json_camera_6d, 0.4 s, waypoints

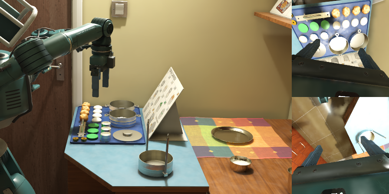R -154 -29 1398, -5 95 31, 18 -30 94, 110. L -213 -122 2034, -8 89 45, 28 -42 87, 110. Base. Camera 797, 5 -95 -31
{"right": {"position": [-0.154, -0.029, 1.398], "rotation": [-0.983, -0.100, 0.154, 0.177, -0.295, 0.939], "gripper": 0.110}, "left": {"position": [-0.213, -0.122, 2.034], "rotation": [-0.958, -0.196, 0.211, 0.277, -0.417, 0.866], "gripper": 0.110}, "base": [0.000, 0.000, 0.000]}

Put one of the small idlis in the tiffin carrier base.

{"right": {"position": [-0.154, -0.029, 1.398], "rotation": [-0.983, -0.100, 0.154, 0.177, -0.295, 0.939], "gripper": 0.110}, "left": {"position": [-0.246, -0.064, 2.074], "rotation": [-0.877, -0.326, 0.353, 0.451, -0.307, 0.838], "gripper": 0.110}, "base": [0.000, 0.000, 0.000]}
